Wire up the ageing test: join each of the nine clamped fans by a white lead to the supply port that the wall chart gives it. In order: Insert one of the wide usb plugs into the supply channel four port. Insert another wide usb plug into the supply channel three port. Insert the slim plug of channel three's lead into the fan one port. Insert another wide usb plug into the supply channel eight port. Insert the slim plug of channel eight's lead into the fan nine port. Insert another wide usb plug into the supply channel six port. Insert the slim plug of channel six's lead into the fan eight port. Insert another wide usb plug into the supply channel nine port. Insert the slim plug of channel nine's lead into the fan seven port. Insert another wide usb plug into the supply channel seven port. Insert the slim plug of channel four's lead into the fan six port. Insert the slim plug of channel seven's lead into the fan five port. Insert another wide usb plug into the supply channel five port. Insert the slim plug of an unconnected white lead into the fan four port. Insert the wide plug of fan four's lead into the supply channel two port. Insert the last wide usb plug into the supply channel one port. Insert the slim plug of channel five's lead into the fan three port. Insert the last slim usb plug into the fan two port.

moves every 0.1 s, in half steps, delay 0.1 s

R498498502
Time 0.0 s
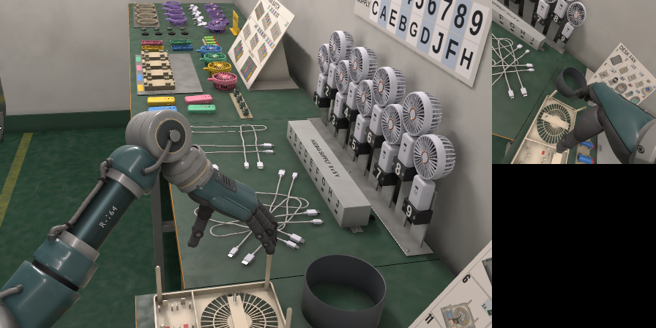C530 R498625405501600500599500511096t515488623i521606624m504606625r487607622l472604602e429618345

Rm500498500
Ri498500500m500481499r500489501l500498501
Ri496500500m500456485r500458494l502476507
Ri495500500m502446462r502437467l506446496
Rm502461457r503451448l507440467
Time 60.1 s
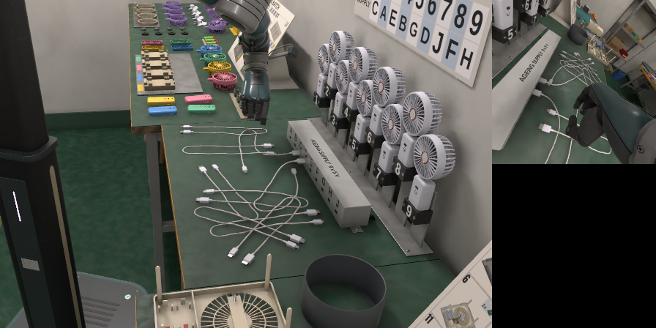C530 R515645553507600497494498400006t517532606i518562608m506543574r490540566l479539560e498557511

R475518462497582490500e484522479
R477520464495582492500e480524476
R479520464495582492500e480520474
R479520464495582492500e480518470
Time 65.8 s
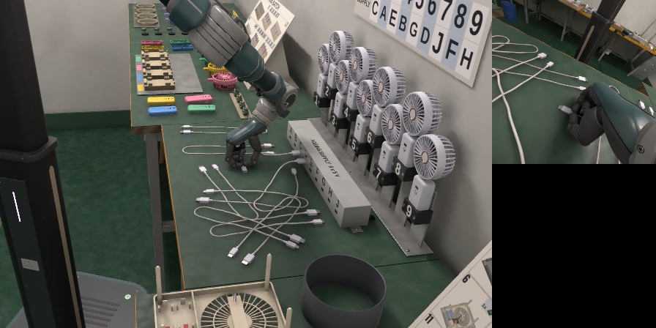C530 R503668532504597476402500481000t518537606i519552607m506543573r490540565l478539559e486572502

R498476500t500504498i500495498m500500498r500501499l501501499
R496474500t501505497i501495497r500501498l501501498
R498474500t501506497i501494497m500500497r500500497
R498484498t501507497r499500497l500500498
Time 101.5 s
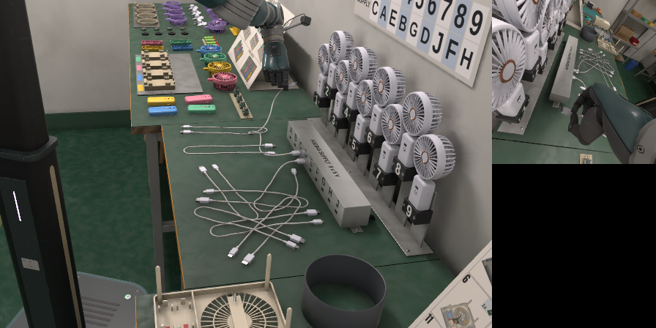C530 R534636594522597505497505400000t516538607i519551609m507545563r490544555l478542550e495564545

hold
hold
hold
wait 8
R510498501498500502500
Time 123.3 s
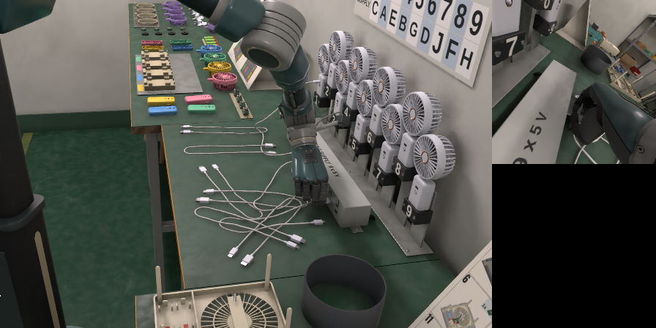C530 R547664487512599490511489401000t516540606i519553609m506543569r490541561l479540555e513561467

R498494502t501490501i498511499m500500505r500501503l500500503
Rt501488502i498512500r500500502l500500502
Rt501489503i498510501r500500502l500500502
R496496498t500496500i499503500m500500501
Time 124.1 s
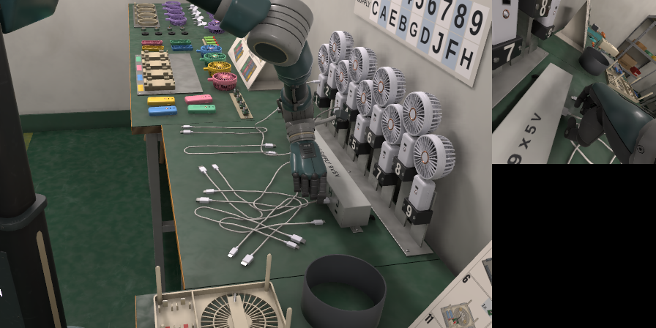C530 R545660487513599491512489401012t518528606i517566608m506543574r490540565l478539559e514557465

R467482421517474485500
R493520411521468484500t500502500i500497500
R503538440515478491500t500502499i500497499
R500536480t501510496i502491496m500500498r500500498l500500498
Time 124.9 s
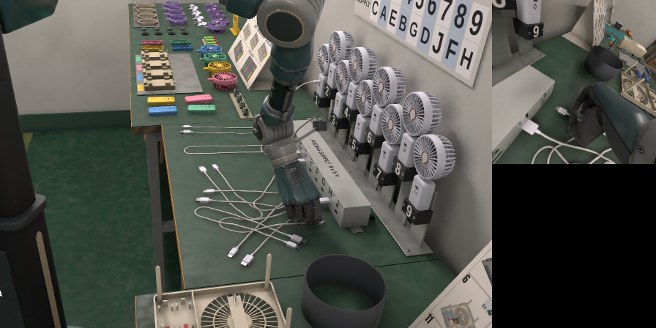C530 R541663471523597508531500405000t518535605i519558606m507543573r490540565l479539559e517545454

hold
R500500500
R504502502
R506504504
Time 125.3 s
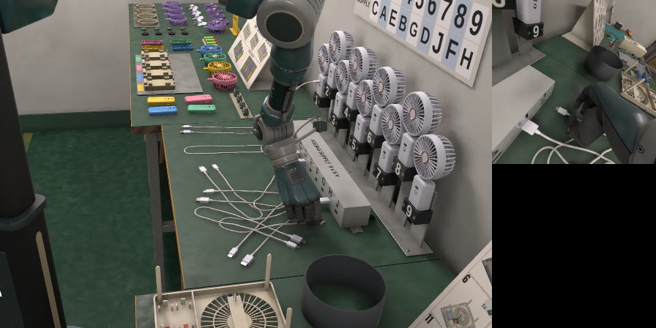C530 R541663471523597508531500405006t517532606i518562608m507543574r490540566l478539559e517545454

R506504504500502498500
R504504502
R504502502
R502504500498500500500
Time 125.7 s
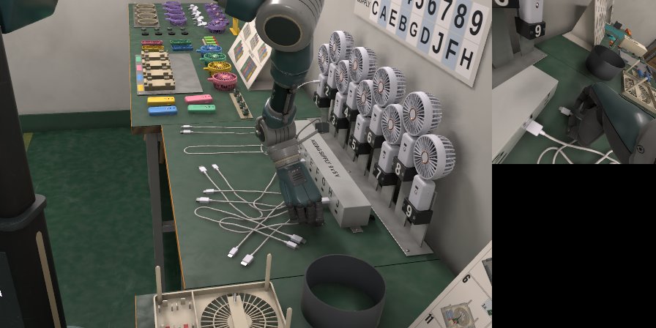C530 R543664472524597507530500405006t517532606i518562608m507543574r490540566l478539559e517547454

R498506496
R497508494
R497508494
R497508494
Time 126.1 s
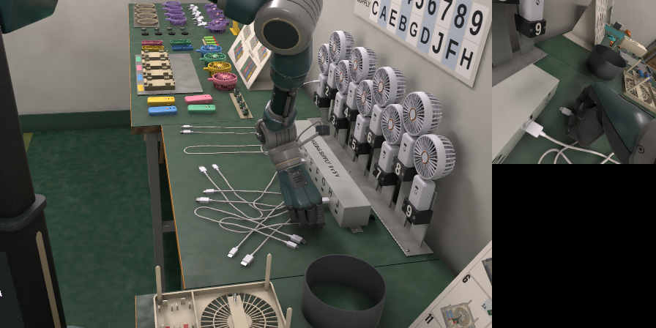C530 R543666471524597506530499405006t517532606i518562608m507543574r490540566l478539559e517548455

R497508494
R499506494
R498506496
R496506496
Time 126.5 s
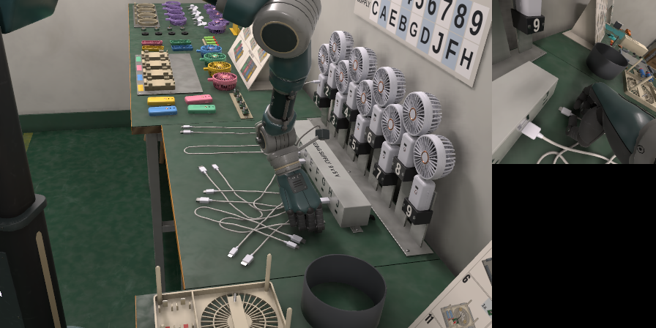C530 R543668470524597506530499405006t517532606i518562608m507543574r490540566l478539559e516550455

R496506496
R498498500
hold
hold
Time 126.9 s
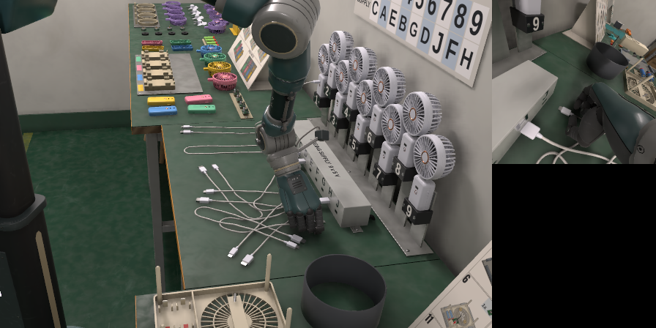C530 R543668470524597507530499405006t517532606i518562608m507543574r490540566l478539559e516550455

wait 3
R496502500
R496504498
R496504498
R498504498
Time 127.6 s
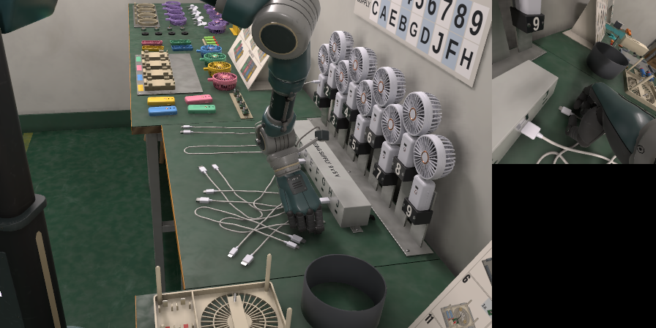C530 R543668470524597507530499405006t518532606i518562608m507543574r490540566l478539559e516550455

hold
hold
Rt500504501i501495500
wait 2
Ri500495500
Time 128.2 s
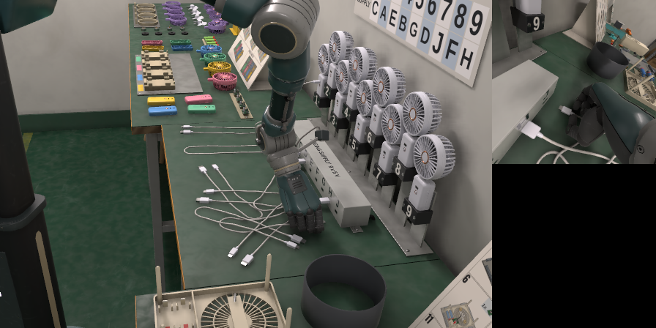C530 R543668470524597507530499405002t518534606i519558608m507543574r490540566l478539559e516550455

hold
Rt500502500i501495500
Rt500503500
Rt499500501i500497500
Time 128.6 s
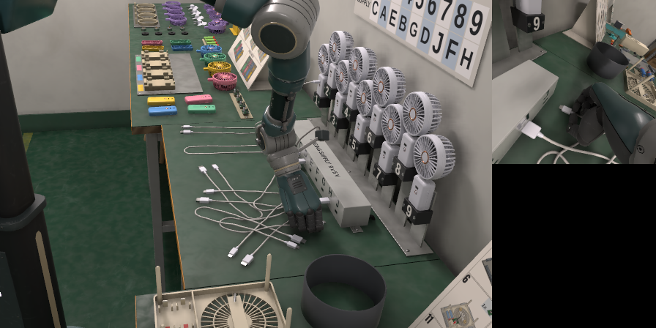C530 R543668470524597507530499405000t518536606i519554608m507543574r490540566l478539559e516550455

Rt500507497i501493496m500500499r500500499l501500499
Rt502516490i503485489m500500497r500500497l501500497
Rt503523484i505479483m500500497
Rm500500497r500500497l501500497
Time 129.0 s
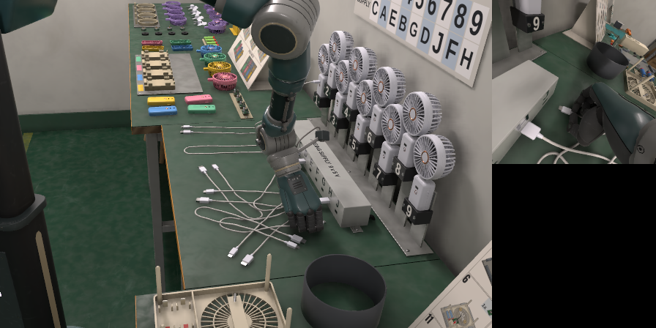C530 R543668470524597507530499405000t518537605i519551607m507543572r490540564l479539558e516551455

R496498498m500500497r500500497
R496490498t503523485m500500497l500500498
R498482498t503522486i505481485m500500497r500500497l500500498
R498476500t502518489i503484488m500500497l500500498
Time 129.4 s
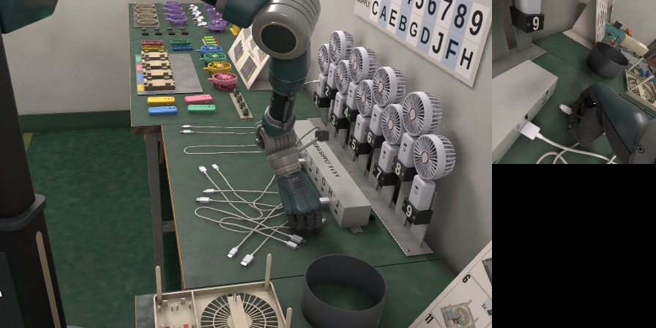C530 R543668470524597506530499405000t518538606i519550607m507544568r490540561l479539555e516550454

R498474500t502514492i503487491m500500497r500501497l500501498
R498474500t501512494i502489493m500500497r500501497l500501498
R498478500m500500497l500501498
Rm500501498r499501499
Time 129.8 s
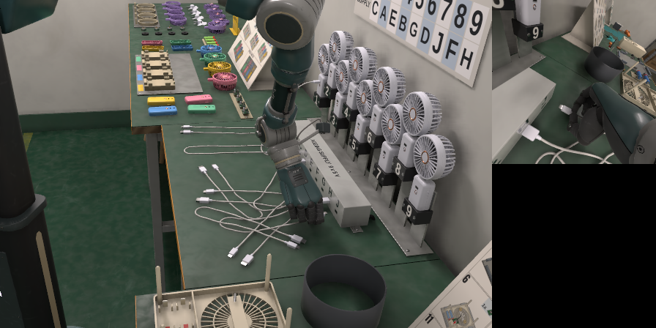C530 R543663470524597507530499405000t518538606i519551608m507544564r490541557l479540552e517545454

hold
Rm500501500r500502499l500501499
hold
R498494500
R498486500
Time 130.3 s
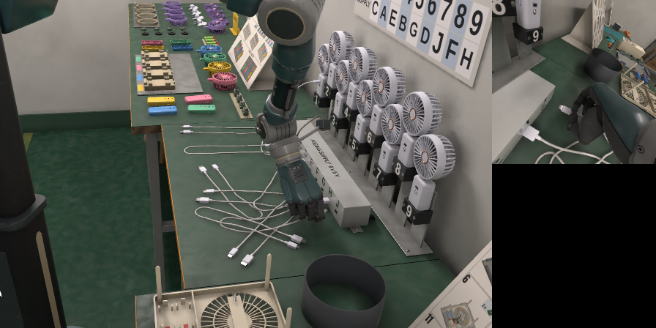C530 R543662470524597506530499405000t518538607i520551608m507545563r490543556l478542550e518544454

R499470490505504492500
R500454476512508481500
R506440458517514467500
R513434443522518456500
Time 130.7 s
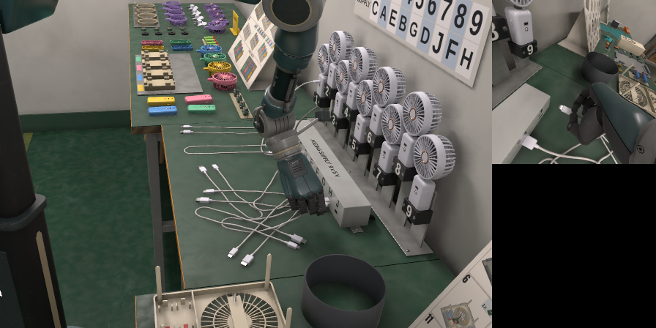C530 R543654467533594511526502404000t518538607i520551608m507545563r490543556l478542550e519538452

R531438444522518454500
R554446456519516465500
R570454474512512477500
R580460485505508486500
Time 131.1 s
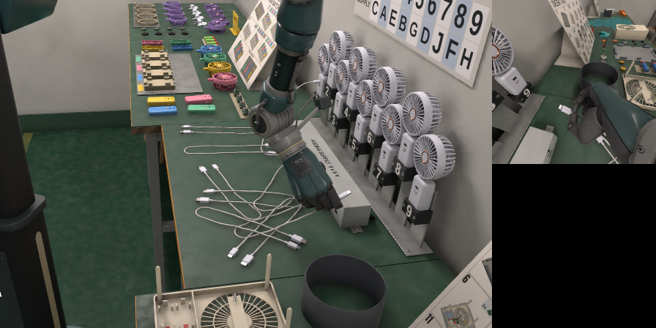C530 R553641457559579517516510402000t518538607i520551608m507545563r490543556l478542550e520527451

R579468491502504494500
R579470495502502498500
R569480494501502508500
R561490495498502520500
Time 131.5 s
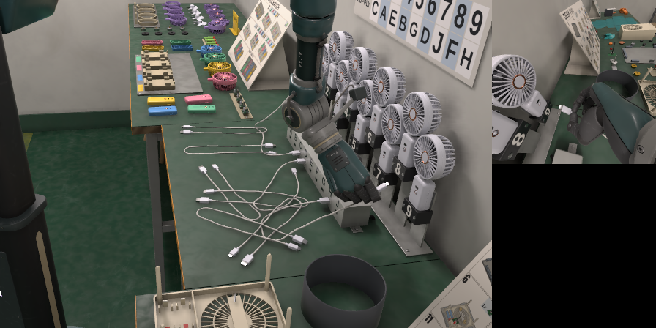C530 R571635455563576517513511402000t518538607i520551608m507545563r490543556l478542550e520521452

R542502498498500528500
R520512500498498528500
R504514500498498522500
hold
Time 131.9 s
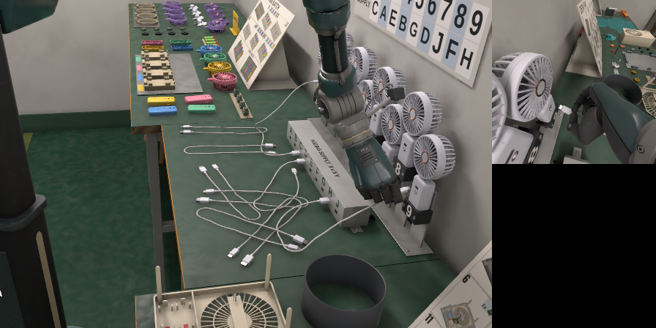C530 R578636454549586516511512401000t518538607i520551608m507545563r490543556l478542550e520519452

hold
hold
R496498500
Rt501511494i502490493
R500500500498500498500t501509495i501491494
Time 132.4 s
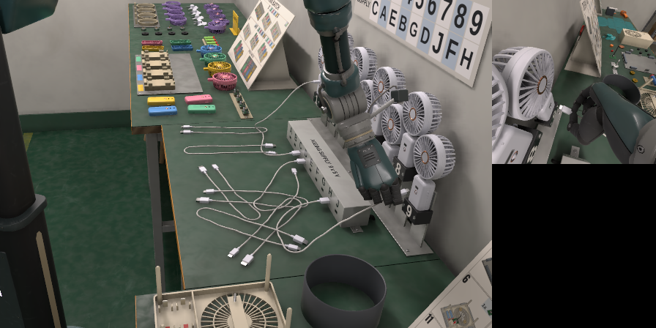C530 R578637454545588516511512401000t518538607i520551608m507545563r490543556l478542550e520520452

R504502502t501508496i502492495
R506504502496502496500t501506497i501494496l500500501
R510502503497502494500t501505497r499500501
R508502503i501495497m500500501
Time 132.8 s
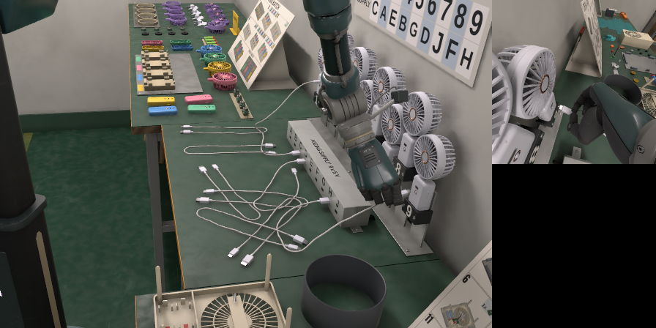C530 R579637455547587514511510401000t517538607i519551608m507545563r490543556l478542550e520522452

R506498502m500500502r500500502l501500501
R504498502r500500501
R504498502
R502498500
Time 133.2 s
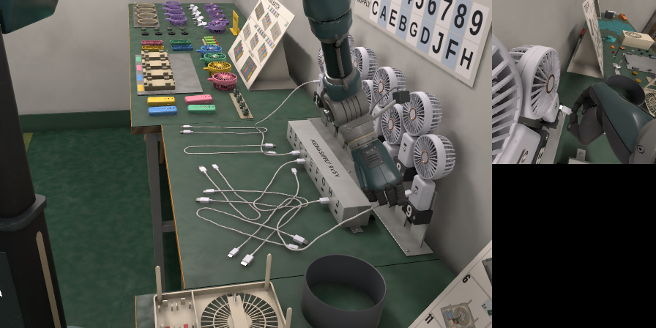C530 R581638455548587513510509401000t517538607i519551608m507545564r490543557l478542552e520524452

R502498500
R502498500t500505498
R502498500
R502498500
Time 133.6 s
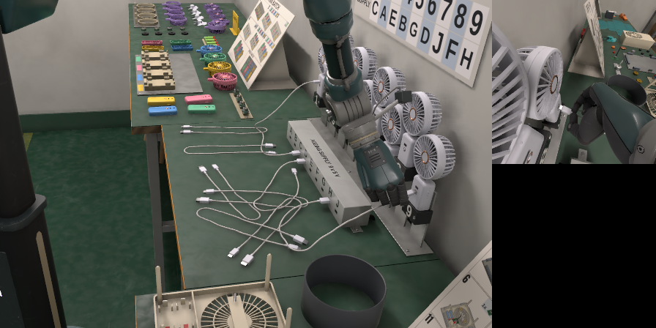C530 R582638455548587513511509401000t517538607i519551609m507545565r490543557l478542552e520524452

hold
R500494502
R500492502l500499501
R500490502m500500501r500499501
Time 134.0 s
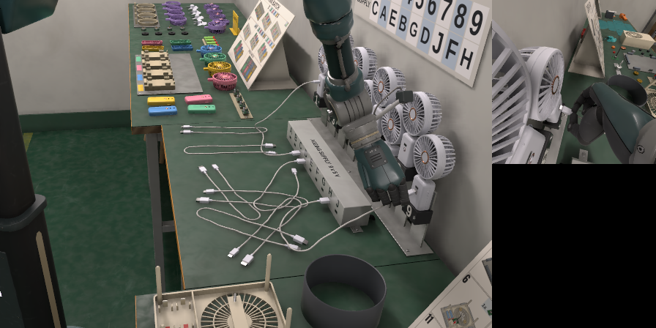C530 R583638456548587513510510401000t517538607i519551609m507545565r490543557l478542552e520524452

R500490502
R502490502t501505497m500499502r500499501l501500501
R502488502t501506497i501494496
R502488500i502493495
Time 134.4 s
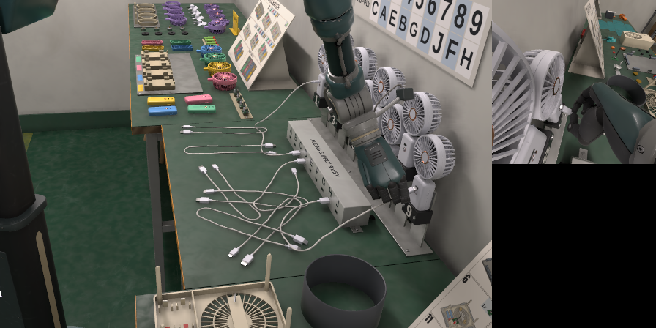C530 R583636456548587513510510401000t517538607i519551609m507544566r490542559l478541553e520523452

R504486500t502507496m500501499r500501499
R504488500t502508496i501492494l500500499
R508484505
R507486507t502509495i499490493m500500498r500501498l500501498
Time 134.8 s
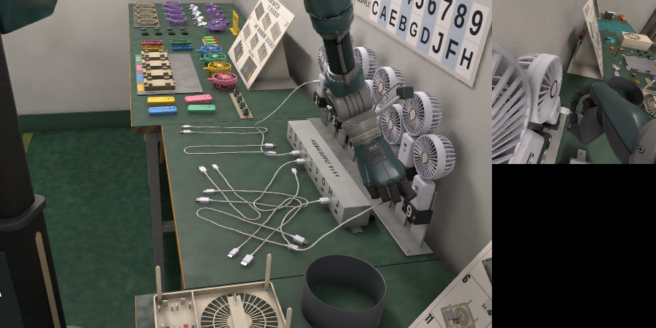C530 R582635455548587513510510401000t517538606i523552609m507545566r490542558l479541553e520522451

R506488502
R504488500
R506488499
R506490499
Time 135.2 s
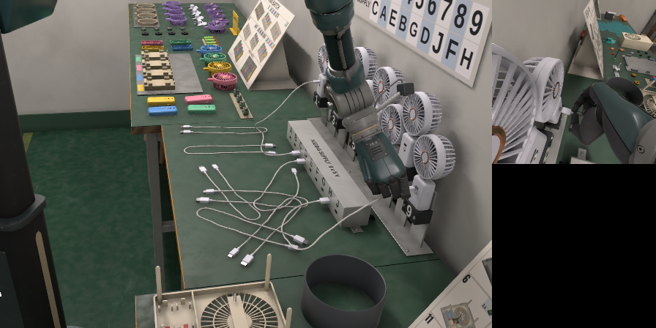C530 R582634456548587513510510401000t515539606i519552609m507545564r490543557l478542551e520521452

hold
hold
hold
R510492505t504513492i503486490
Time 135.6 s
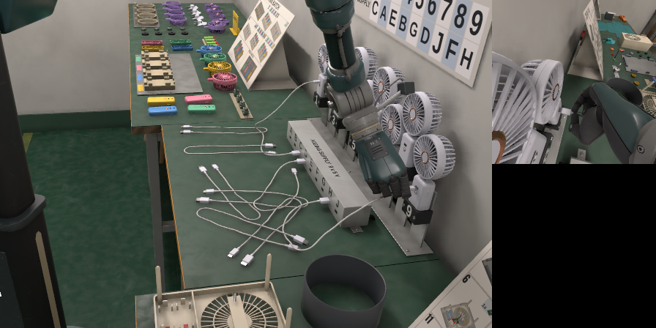C530 R582633455548587513510510401000t515538606i519552609m507545564r490543557l478542551e520520452

R513492507t504514492i503485490m500500501r500499501l501499501
R517490507i504485489
R519490510t505515491i504484489m500500502r500499502l500499502
R521490510i504484488l500500501
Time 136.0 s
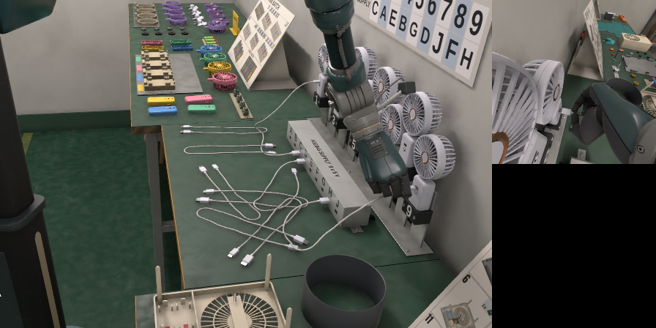C530 R583633455547587513510509401000t514539606i519552609m507545565r490542558l479541552e520521452

R523490510
Rt505516490i504482487
R523492510
Rt505517489i504481486r500500499
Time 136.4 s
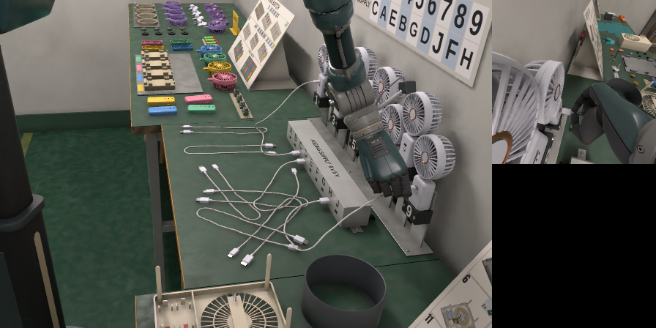C530 R583633456547587513510509401000t515539606i519553609m507545566r490542559l478541553e520521452

hold
Rt506518488i505481485m500500499
hold
Rt506519487i505480484r500501499l500500499
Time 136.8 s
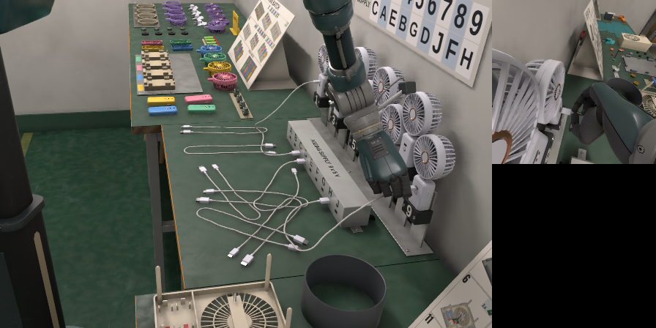C530 R583633456547587513510509401000t515539606i519553609m507545565r490542558l478541553e520522452

hold
Rt506520486i505479483
hold
Rt506521485i505478482m500500499l500501500
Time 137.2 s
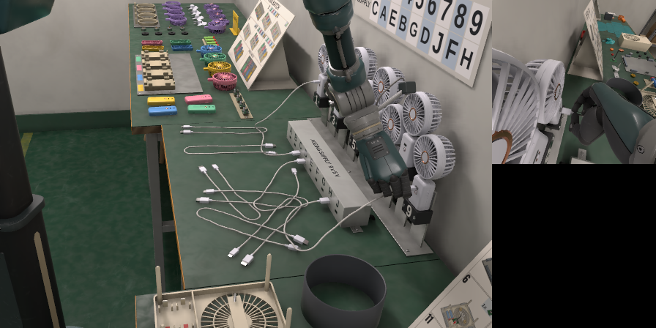C530 R583633456547587513510509401000t515539606i519553609m507545565r490543557l478541552e520522452

hold
Rt507522484i506477481r499500499l500501499
hold
R525488512
R527488512t507523483m499501499r500501499
hold
R529490512
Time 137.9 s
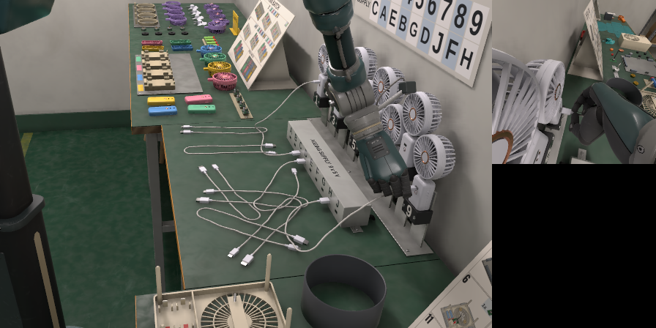C530 R583633456547587513510509401000t515539606i519553609m507545564r490543556l478542551e520522452

R529488512
R529486512
hold
R529486514
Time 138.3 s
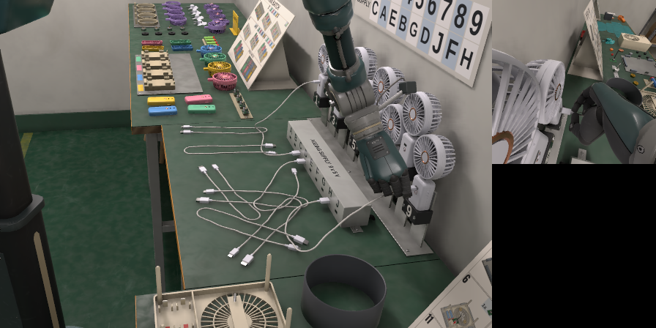C530 R583633456547587513510509401000t515539606i519553609m506546563r490543556l478542551e520522452

hold
R529488514
R529490514
R529490512
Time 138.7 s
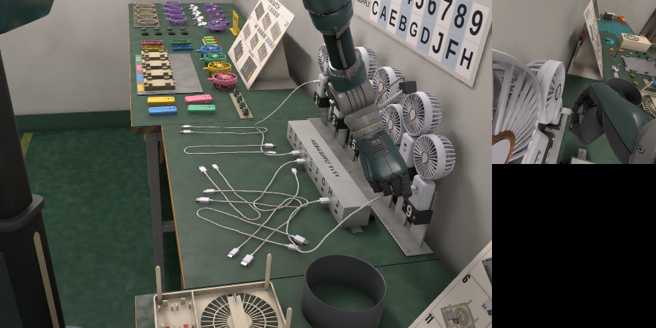C530 R583633456547587513510509401000t515540606i519553609m506546563r490543556l478542551e520522452

hold
R529488512
hold
hold
hold
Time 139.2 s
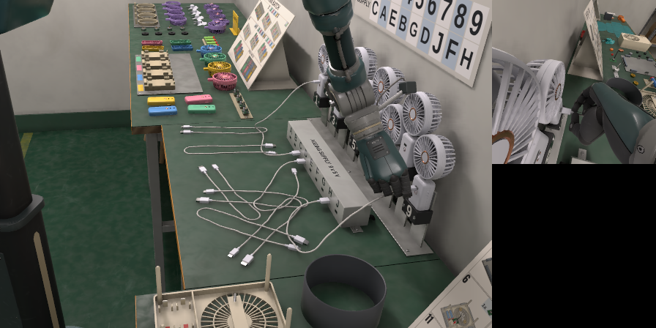C530 R583633456547587513510509401000t515540606i519553609m506546563r490543556l478542551e520522452

R531486515
R527488514
R529486514
hold
